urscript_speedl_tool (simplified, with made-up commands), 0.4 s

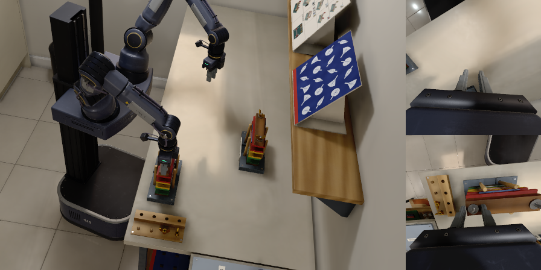R 26 1350 1091, 0 100 0, 11 0 99, 36. L 203 1293 1591, 0 100 0, 60 0 80, 24. Base. Camera 1535, 9 72 68, 99 -13 0

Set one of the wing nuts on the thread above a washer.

right: speedl(in_tool([0.001, -0.002, -0.044, 0.00, 0.00, 0.00]), a=5)
right: rq_move(172)
left: speedl(in_tool([0.000, 0.000, 0.000, 0.00, 0.00, 0.00]), a=5)
left: rq_move(200)
set_base([0.000, 0.000, 0.000])
